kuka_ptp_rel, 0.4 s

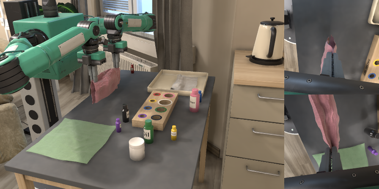R joints 91 59 -75 136 -78 101 -6, 388 -233 970, 0 0 -100, 100 -10 0, 3. L joints 93 15 -80 117 98 -99 7, 406 -27 969, -1 0 -100, 100 -10 -1, 2. Torso joints 538. Base. Camera 917 -1161 1355, -29 87 -41, 95 30 -4

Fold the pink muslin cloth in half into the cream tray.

R: PTP_REL {A1 0.62, A2 -5.32, A3 -0.06, A4 -1.30, A5 -0.30, A6 0.18, A7 3.54}
R: GRIP(4.6)
L: PTP_REL {A1 0.16, A2 4.11, A3 0.93, A4 2.38, A5 0.21, A6 -0.57, A7 -1.31}
L: GRIP(1.6)
